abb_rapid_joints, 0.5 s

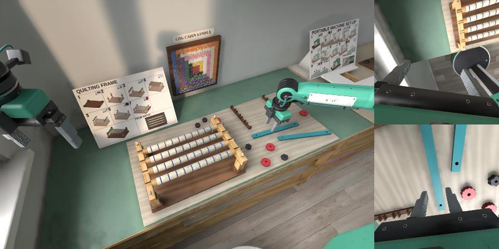R joints 77 87 -86 110 -94 82 -43, 457 -527 69, 0 0 -100, -91 42 0, 38. L joints 120 28 -96 68 112 -107 -3, 664 195 426, 0 0 -100, -71 -71 -1, 110. Torso joints 580. Base. Camera 296 112 709, 52 -42 -75, -67 -74 -5
T_ROB_R: MoveAbsJ [76.9,87.4,-85.7,109.8,-93.7,81.6,-42.5], vmax, fine, tool0;
T_ROB_R: g_MoveTo 38.1;
T_ROB_L: MoveAbsJ [120.0,27.7,-96.0,67.9,111.6,-107.1,-3.1], vmax, fine, tool0;
T_ROB_L: g_MoveTo 110.0;
Set_torso [579.9];
Set_base [0.0,0.0,0.0];

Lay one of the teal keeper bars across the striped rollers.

T_ROB_R: MoveAbsJ [73.0,86.4,-87.8,108.6,-95.9,76.0,-41.8], vmax, fine, tool0;
